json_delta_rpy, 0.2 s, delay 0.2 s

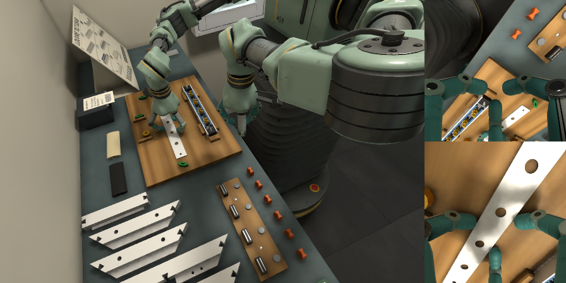R 511 -53 784, 1 0 -100, -100 2 -1, 53, tips 0 -35 136, 30 17 136, -30 17 136. L 349 162 904, 0 0 -100, 39 92 0, 22, tips 0 19 133, 17 -10 133, -17 -10 132. Base. Camera 558 547 1368, -20 -61 -77, -91 40 -8

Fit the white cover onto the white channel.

{"right": {"position": {"x": 0.1, "y": 0.0, "z": -0.6}, "grip": 0.31, "thumb": {"thumb_x": 0.0, "thumb_y": -1.4, "thumb_z": 0.9}, "index": {"index_x": -1.1, "index_y": -0.8, "index_z": -0.3}}}
